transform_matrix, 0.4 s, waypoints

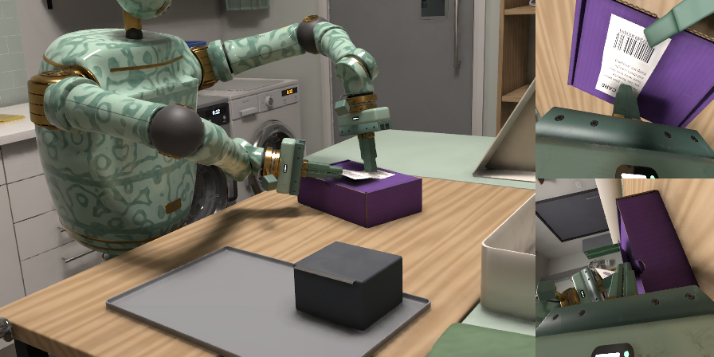R 541 63 90, 91 38 -17, -15 -8 -99, 0. L 588 138 87, 18 -13 -98, -92 34 -21, 0. Base. Camera 1077 -1191 459, -47 84 -26, 88 47 -6
right matrix: 0.390 -0.147 0.909 0.541 -0.921 -0.083 0.382 0.063 0.020 -0.986 -0.167 0.090; gripper: 0.000
left matrix: -0.355 -0.918 0.179 0.588 -0.933 0.335 -0.130 0.138 0.060 -0.213 -0.975 0.087; gripper: 0.000
base: 0.000 0.000 0.000

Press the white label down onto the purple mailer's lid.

right matrix: 0.390 -0.147 0.909 0.541 -0.921 -0.083 0.382 0.063 0.019 -0.986 -0.168 0.093; gripper: 0.013
left matrix: -0.354 -0.919 0.172 0.588 -0.933 0.335 -0.128 0.139 0.060 -0.206 -0.977 0.082
